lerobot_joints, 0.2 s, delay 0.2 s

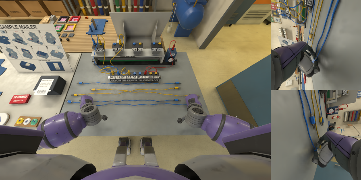R joints 6 61 -44 121 -25 -78 50, 303 -379 3, 5 -71 -70, 100 9 -3, 2, tips 18 34 106, 20 59 107, 7 44 65, -10 40 58. L joints 15 51 -53 122 -26 -97 51, 287 329 3, -9 70 -70, -99 -10 2, 1, tips 18 -35 106, 20 -60 107, 7 -44 66, -10 -41 58. Torso joints 488. Base. Head 0 63. Camera 118 0 560, 45 0 -89, 0 -100 0
{"right_j1.pos": 6.1, "right_j2.pos": 61.3, "right_j3.pos": -43.6, "right_j4.pos": 121.1, "right_j5.pos": -25.2, "right_j6.pos": -78.2, "right_j7.pos": 49.9, "right_grip.pos": 2, "right_thumb_x.pos": 17.5, "right_thumb_y.pos": 34.2, "right_thumb_z.pos": 106.0, "right_index_x.pos": 20.0, "right_index_y.pos": 59.0, "right_index_z.pos": 106.8, "right_middle_x.pos": 6.6, "right_middle_y.pos": 44.0, "right_middle_z.pos": 65.5, "right_ring_x.pos": -9.8, "right_ring_y.pos": 40.4, "right_ring_z.pos": 58.2, "left_j1.pos": 14.9, "left_j2.pos": 51.1, "left_j3.pos": -52.9, "left_j4.pos": 121.9, "left_j5.pos": -25.5, "left_j6.pos": -97.2, "left_j7.pos": 51.3, "left_grip.pos": 1, "left_thumb_x.pos": 17.8, "left_thumb_y.pos": -35.4, "left_thumb_z.pos": 105.6, "left_index_x.pos": 20.2, "left_index_y.pos": -59.6, "left_index_z.pos": 106.8, "left_middle_x.pos": 6.6, "left_middle_y.pos": -43.8, "left_middle_z.pos": 66.4, "left_ring_x.pos": -10.1, "left_ring_y.pos": -40.9, "left_ring_z.pos": 58.5, "t1.pos": 488.0, "forward.pos": 0.0, "left.pos": 0.0, "turn_left.pos": 0.0, "pan.pos": 0.1, "tilt.pos": 63.0}

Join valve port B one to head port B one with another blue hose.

{"right_j1.pos": 5.5, "right_j2.pos": 61.4, "right_j3.pos": -43.9, "right_j4.pos": 121.1, "right_j5.pos": -25.4, "right_j6.pos": -78.2, "right_j7.pos": 50.3, "right_grip.pos": 0, "right_thumb_x.pos": 19.5, "right_thumb_y.pos": 52.2, "right_thumb_z.pos": 95.0, "right_index_x.pos": 22.3, "right_index_y.pos": 42.0, "right_index_z.pos": 96.9, "right_middle_x.pos": 6.6, "right_middle_y.pos": 45.0, "right_middle_z.pos": 62.6, "right_ring_x.pos": -9.8, "right_ring_y.pos": 42.0, "right_ring_z.pos": 56.6, "left_j1.pos": 14.4, "left_j2.pos": 51.2, "left_j3.pos": -53.2, "left_j4.pos": 122.0, "left_j5.pos": -25.6, "left_j6.pos": -97.2, "left_j7.pos": 51.4, "left_grip.pos": 0, "left_thumb_x.pos": 19.4, "left_thumb_y.pos": -51.7, "left_thumb_z.pos": 95.9, "left_index_x.pos": 21.3, "left_index_y.pos": -42.7, "left_index_z.pos": 97.1, "left_middle_x.pos": 6.6, "left_middle_y.pos": -44.8, "left_middle_z.pos": 63.5, "left_ring_x.pos": -10.1, "left_ring_y.pos": -41.9, "left_ring_z.pos": 56.5, "t1.pos": 487.4, "forward.pos": 0.0, "left.pos": 0.0, "turn_left.pos": 0.0, "pan.pos": 0.2, "tilt.pos": 62.8}
